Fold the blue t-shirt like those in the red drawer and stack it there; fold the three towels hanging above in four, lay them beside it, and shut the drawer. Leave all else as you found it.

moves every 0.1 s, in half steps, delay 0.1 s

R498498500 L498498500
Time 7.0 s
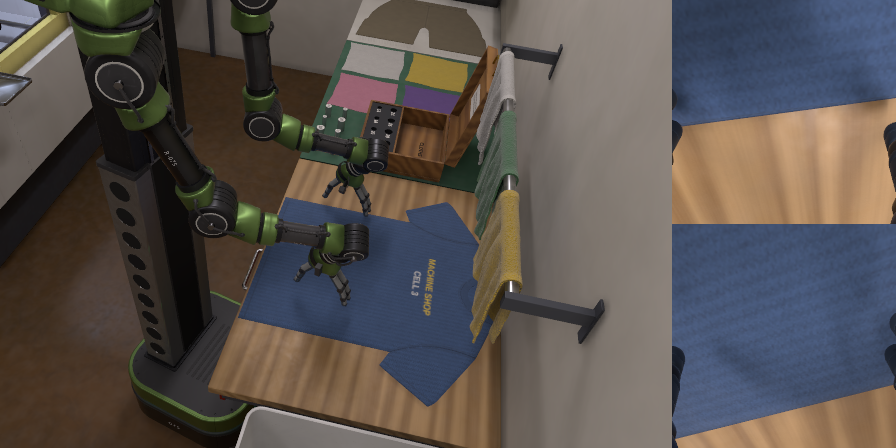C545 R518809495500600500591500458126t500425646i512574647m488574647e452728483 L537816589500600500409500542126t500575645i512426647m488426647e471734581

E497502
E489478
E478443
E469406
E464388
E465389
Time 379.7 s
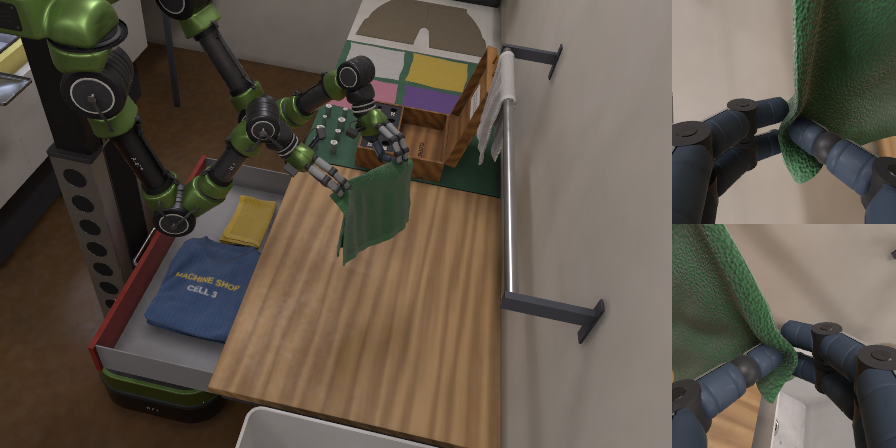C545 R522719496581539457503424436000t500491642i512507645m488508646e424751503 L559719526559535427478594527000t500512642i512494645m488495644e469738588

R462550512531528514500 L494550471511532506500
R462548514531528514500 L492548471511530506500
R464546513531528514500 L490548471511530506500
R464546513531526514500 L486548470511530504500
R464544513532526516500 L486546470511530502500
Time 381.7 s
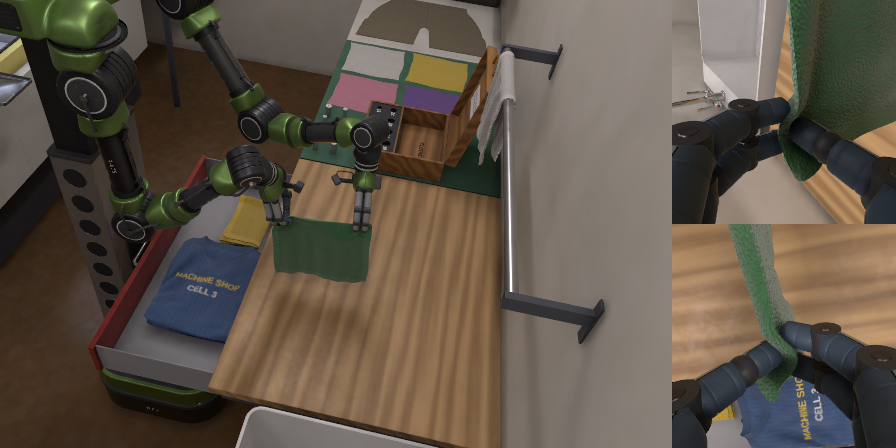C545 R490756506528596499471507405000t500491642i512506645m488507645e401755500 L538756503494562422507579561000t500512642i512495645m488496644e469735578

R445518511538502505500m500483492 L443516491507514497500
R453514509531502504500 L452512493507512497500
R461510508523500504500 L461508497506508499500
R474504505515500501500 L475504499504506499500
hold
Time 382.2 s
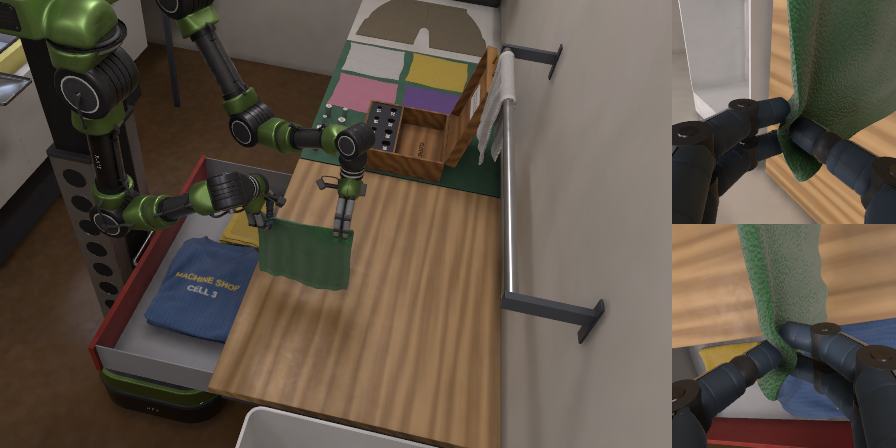C545 R480760509525594523469530410000t500490643i512506645m488507645e389755503 L527760500488567426515575565000t500512642i512495645m488496644e464738577

L496500501
hold
hold
hold
hold
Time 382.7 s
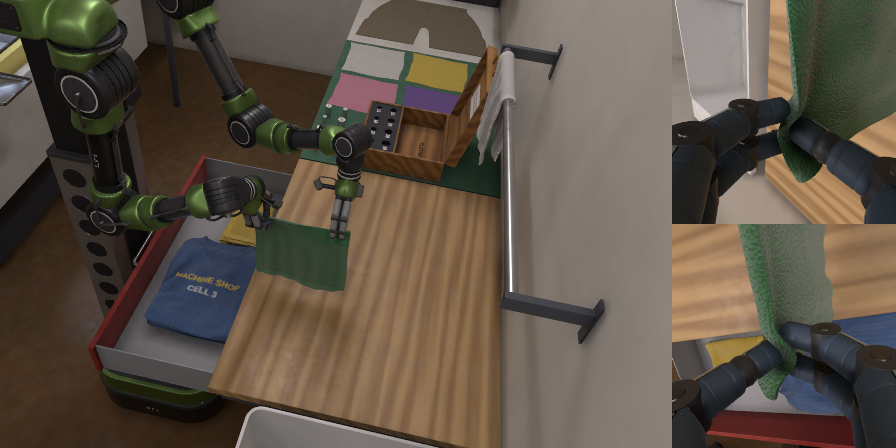C545 R479760509525593526469533411000t500490643i512506645m488507645e387755504 L525760500487567427516574565000t500512642i512495645m488496644e463738577

hold
hold
hold
hold
hold
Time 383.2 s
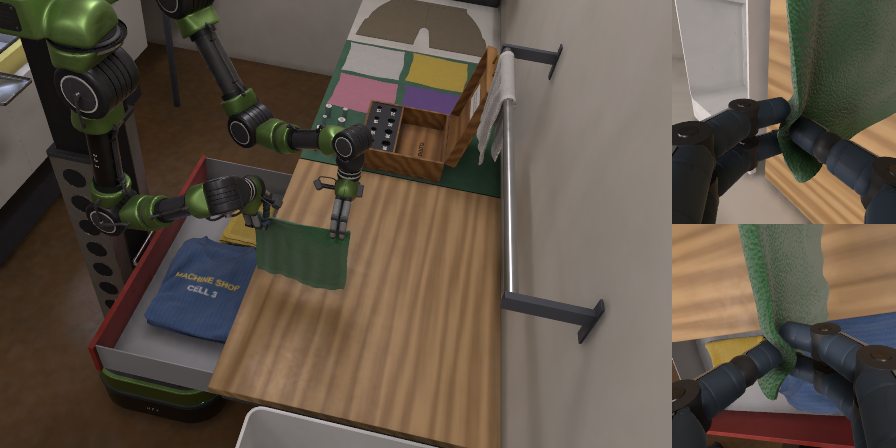C545 R478760509525593526469533411000t500490643i512506645m488507645e387755504 L525760500487567427516574565000t500512642i512495645m488496644e463738577

hold
hold
hold
hold
hold
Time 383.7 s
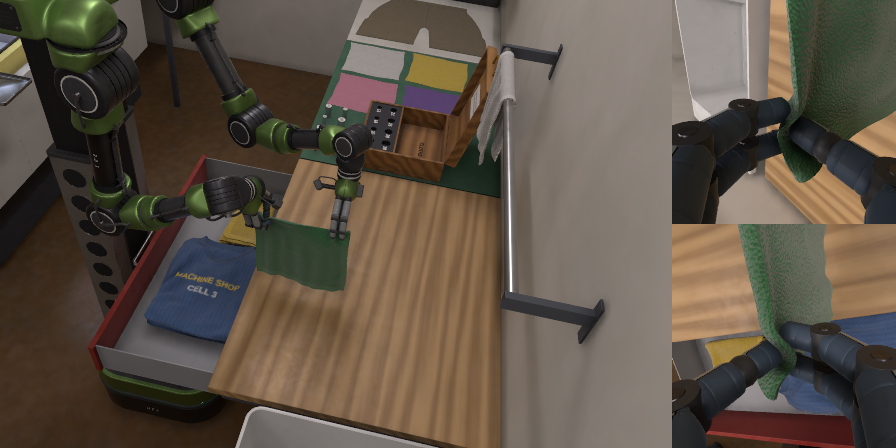C545 R478760509525593526469533411000t500490643i512506645m488507645e387755504 L525760500487567427516574565000t500512642i512495645m488496644e463738577

hold
hold
hold
B499502500
B497511500
B494523499
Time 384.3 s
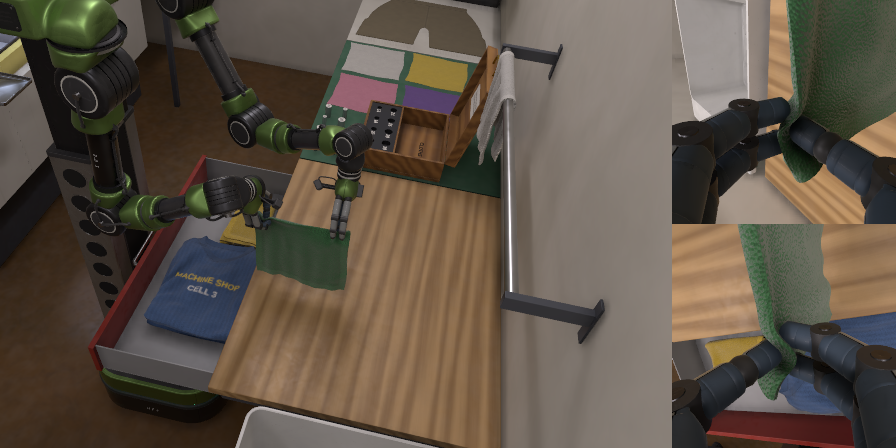C545 R478760509525593526469533411000t500490643i512506645m488507645e387755504 L525760500487567427516574565000t500512642i512495645m488496644e463738577

B491536498
B488546498
B486554498
L497496507 B485559498
R498500500 B485560498
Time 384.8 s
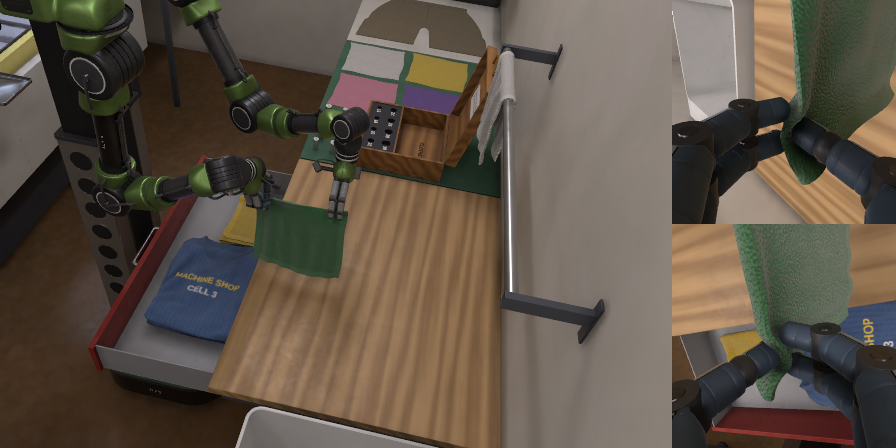C545 R477760530525593526469533411000t500490643i512506645m488507645e386755525 L524760521487567427516574565000t500512642i512495645m488496644e462738598

B485558498
B486554498
B488547498
B491538498
B493527499
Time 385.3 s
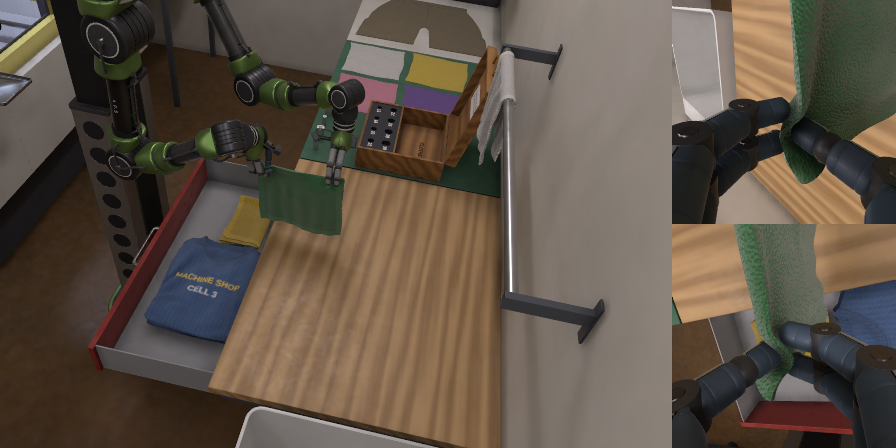C545 R475760561525593525468533411000t500490643i512506645m488507645e384755557 L522760552486567427517574565000t500512642i512495645m488496644e461738629

B496515499
hold
hold
hold
hold
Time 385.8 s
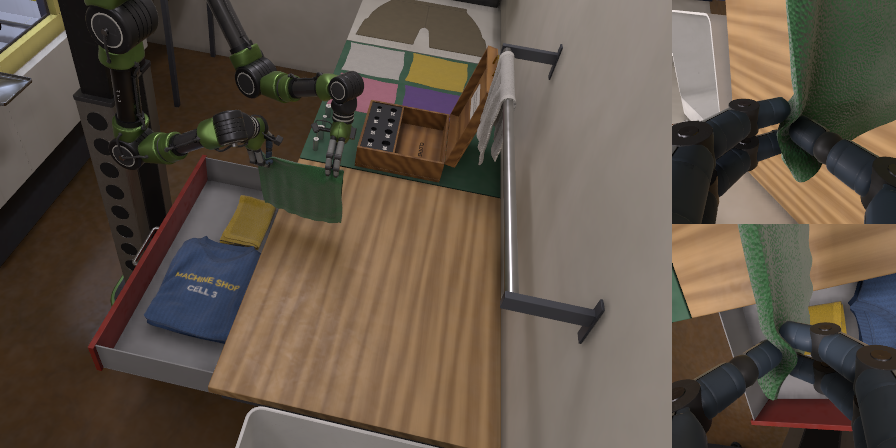C545 R475760568525593525468533411000t500490643i512506645m488507645e384755565 L521760559486567427517574565000t500512642i512495645m488496644e461738636

hold
hold
hold
hold
hold
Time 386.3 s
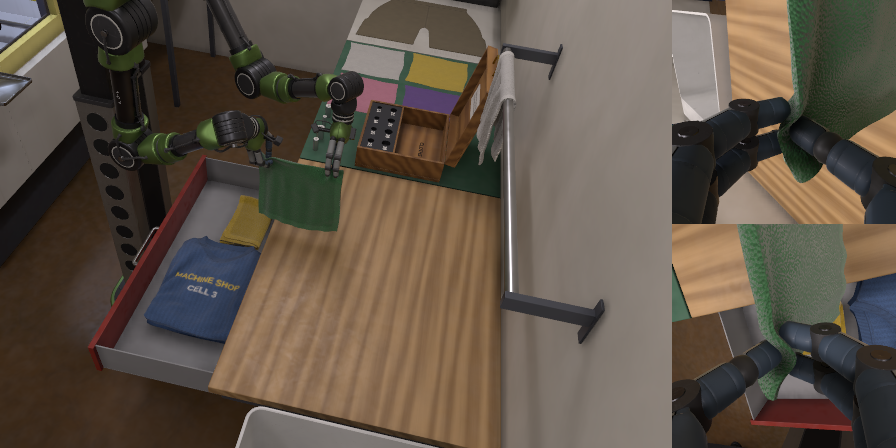C545 R475760569525593525468533411000t500490643i512506645m488507645e384755565 L521760559486567427517574565000t500512642i512495645m488496644e460738637

hold
hold
hold
hold
hold
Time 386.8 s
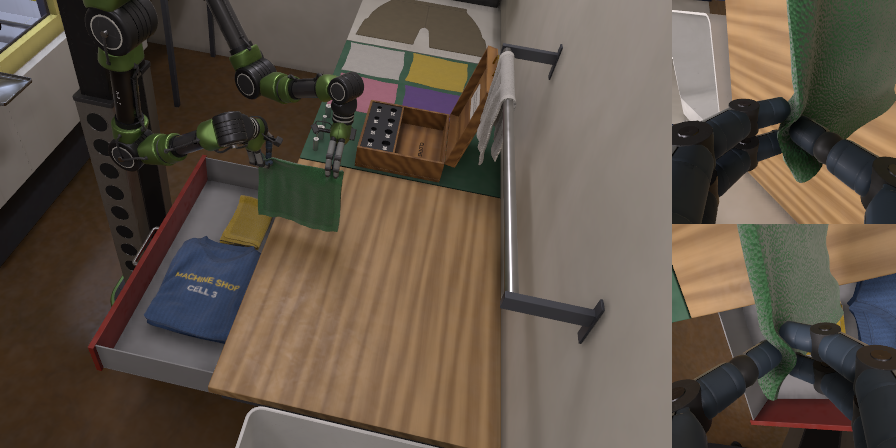C545 R475760568525593525468533411000t500490643i512506645m488507645e384755565 L521760558486567427517574565000t500512642i512495645m488496644e460738637

hold
hold
hold
hold
hold
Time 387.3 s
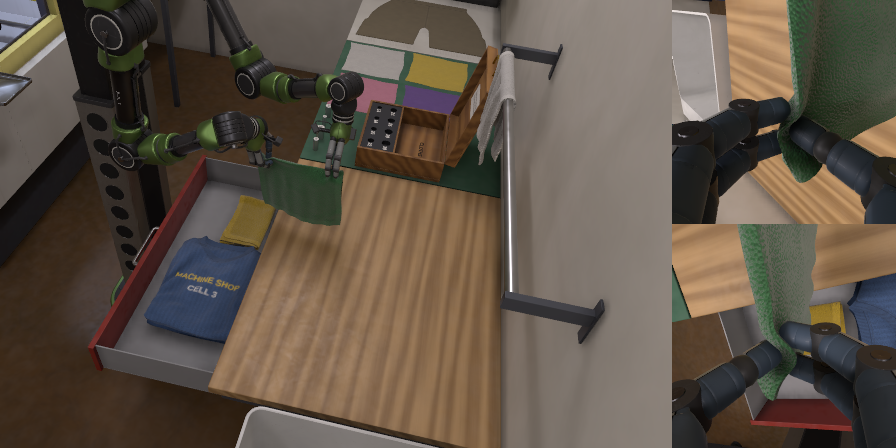C545 R475760568525593525468533411000t500490643i512506645m488507645e384755565 L521760559486567427517574565000t500512642i512495645m488496644e460738637

hold
hold
hold
hold
hold
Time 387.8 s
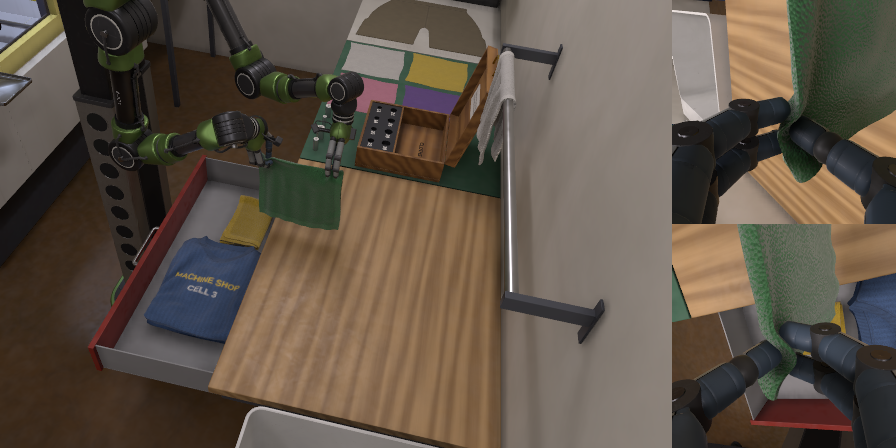C545 R475760568525593525468533411000t500490643i512506645m488507645e384755565 L521760559486567427517574565000t500512642i512495645m488496644e460738637

hold
hold
hold
hold
hold
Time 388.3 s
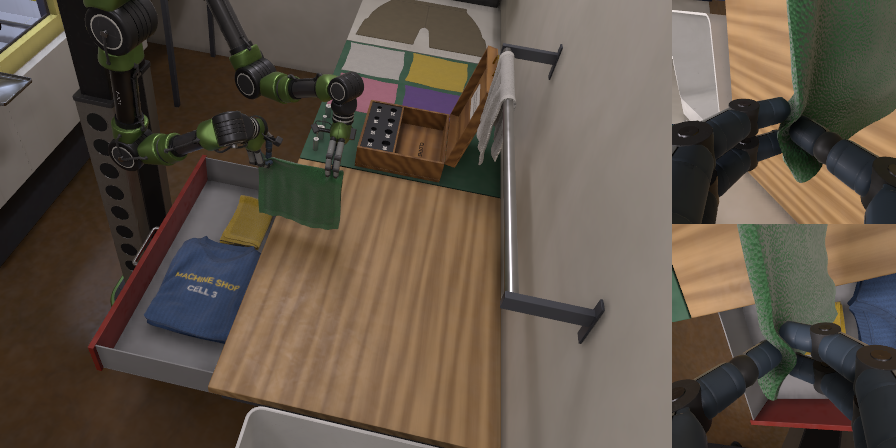C545 R475760568525593525468533411000t500490643i512506645m488507645e384755565 L521760559486567427517574565000t500512642i512495645m488496644e460738637

hold
hold
hold
hold
hold
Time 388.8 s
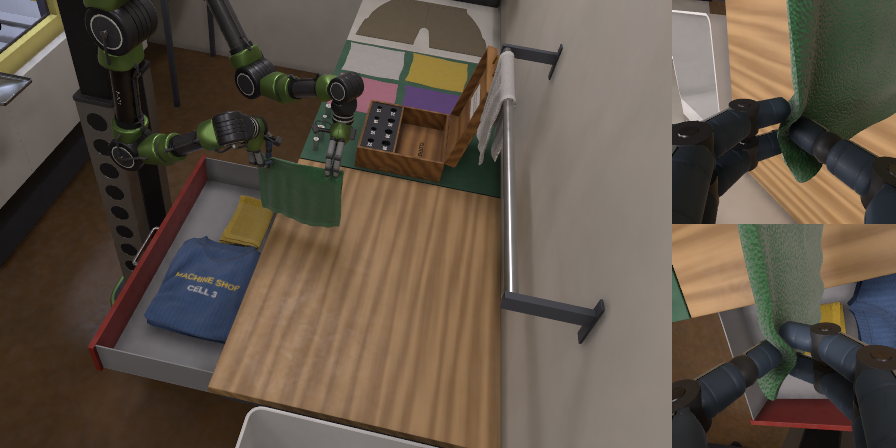C545 R475760568525593525468533411000t500490643i512506645m488507645e384755565 L521760559486567427517574565000t500512642i512495645m488496644e460738637

hold
hold
hold
hold
hold
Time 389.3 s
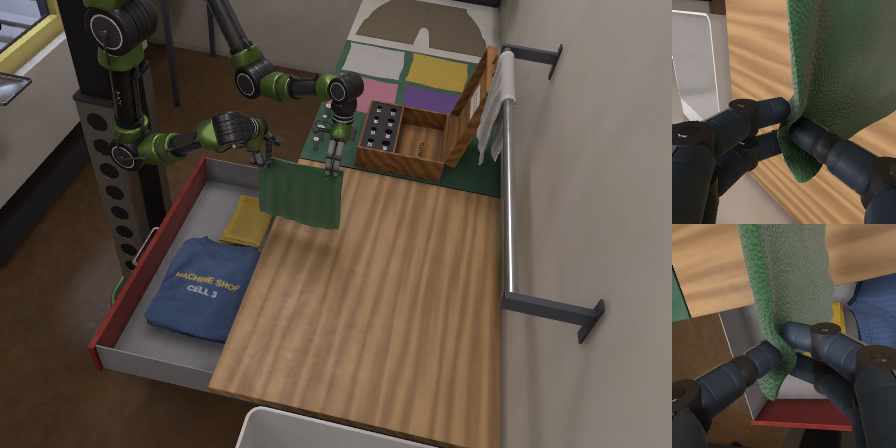C545 R475760568525593525468533411000t500490643i512506645m488507645e384755565 L521760559486567427517574565000t500512642i512495645m488496644e460738637

hold
hold
hold
hold
hold
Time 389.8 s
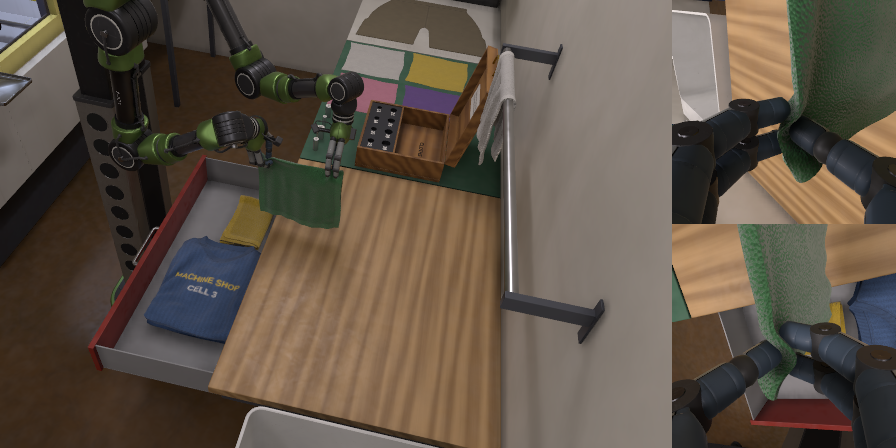C545 R475760568525593525468533411000t500490643i512506645m488507645e384755565 L521760559486567427517574565000t500512642i512495645m488496644e460738637

hold
hold
hold
hold
hold
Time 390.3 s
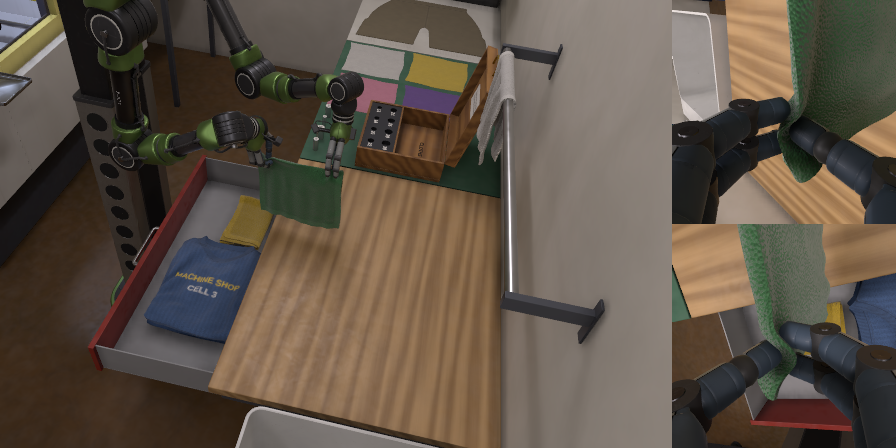C545 R475760568525593525468533411000t500490643i512506645m488507645e384755565 L521760559486567427517574565000t500512642i512495645m488496644e460738637

hold
hold
hold
hold
hold
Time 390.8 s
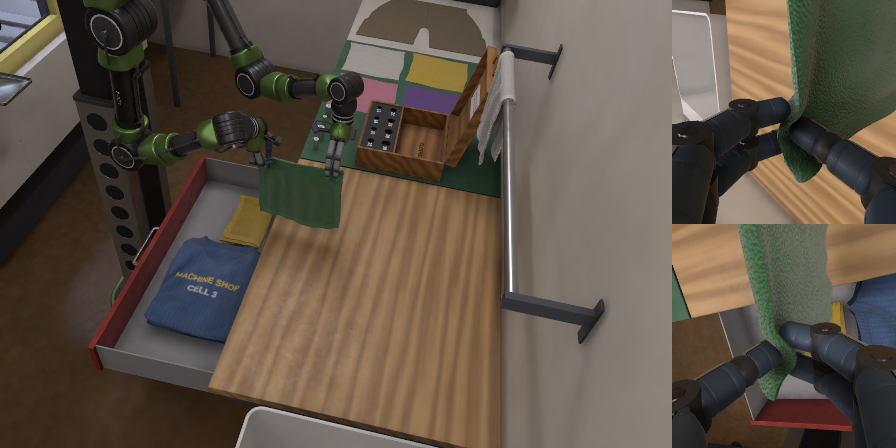C545 R475760568525593525468533411000t500490643i512506645m488507645e384755565 L521760559486567427517574565000t500512642i512495645m488496644e460738637

hold
hold
hold
hold
hold
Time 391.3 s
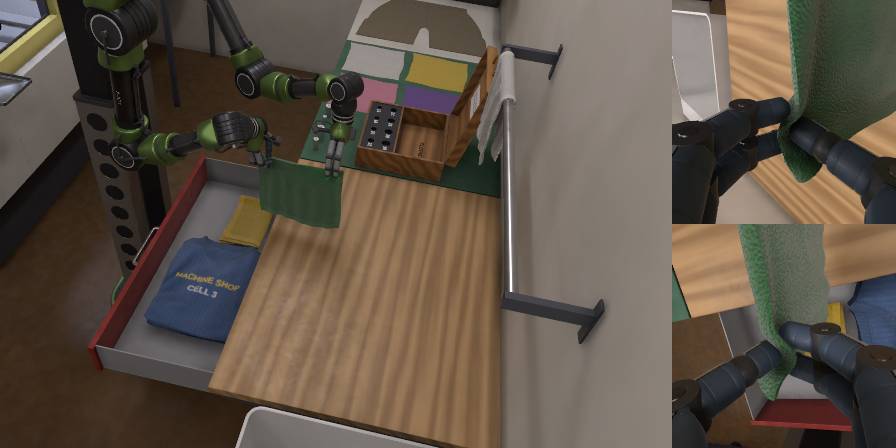C545 R475760568525593525468533411000t500490643i512506645m488507645e384755565 L521760559486567427517574565000t500512642i512495645m488496644e460738637

hold
hold
hold
R498500500 L498500500
R497506495500496502500 L497504495
R495512487503492505500 L494512489500500502500
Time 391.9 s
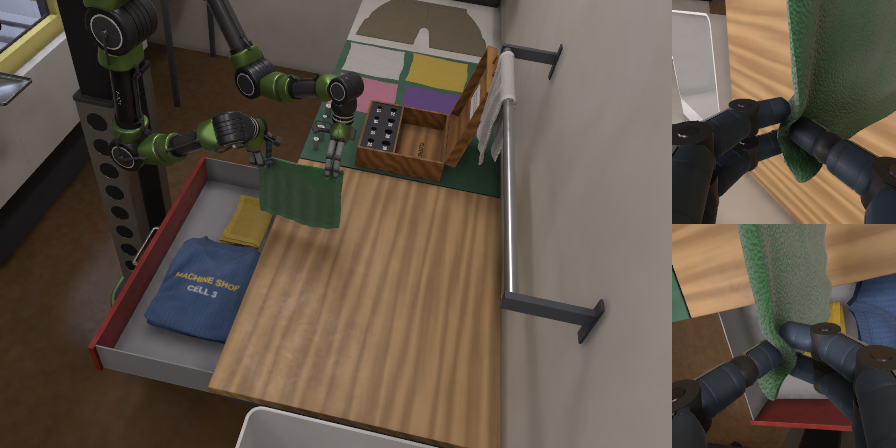C545 R475760568525593525468533411000t500490643i512506645m488507645e384755565 L521760558486567427517574565000t500512642i512495645m488496644e460738637

R494520483504486511500 L494520483
R494528481507482513500 L494528483503500503500
R496536489503480516500 L496534489505498503500i500514493
R498540498497482515500 L498540498
R502542520486488513500 L502542518504498501500
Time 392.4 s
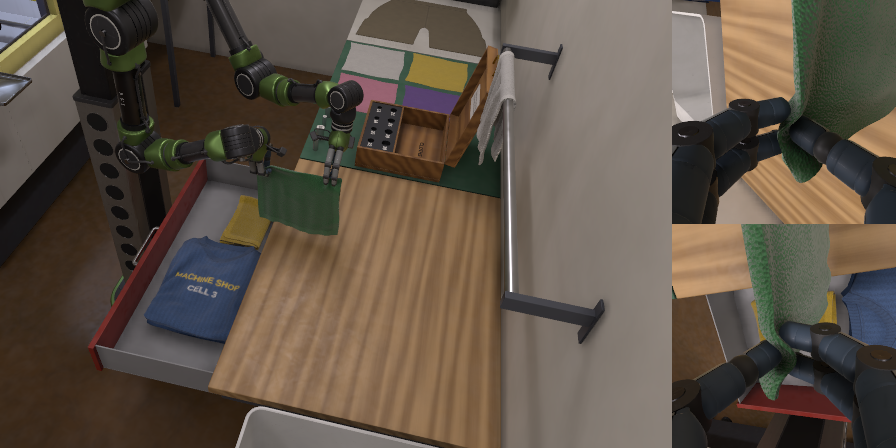C545 R474766565515594530475533409000t500490643i512506645m488507645e389755563 L520766555485568428515573567000t500512642i512495645m488496644e460737635

R504540540475496509500 L506542536504500499500
R507540554469500507500 L509542551506500499500
R509540561467500507500 L509542560506500499500
R510542565465500508500 L511542561506500499500
R512544565465500508500 L511542561506500499500
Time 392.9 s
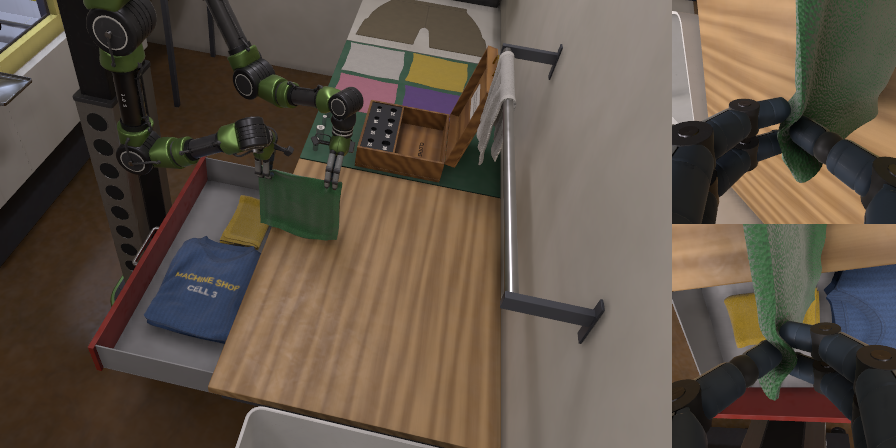C545 R476775573506599513476514404000t500490642i512506645m488507646e389755562 L522775563485571431515571569000t500512642i512495645m488496644e459740639

R512544565464500506500 L511546561
R512544565466500505500 L511546561504500499500
R510548567470500504500 L511548561504500499500
R510550567477500505500m500483491 L511550561
R510552565480498504500 L511552559
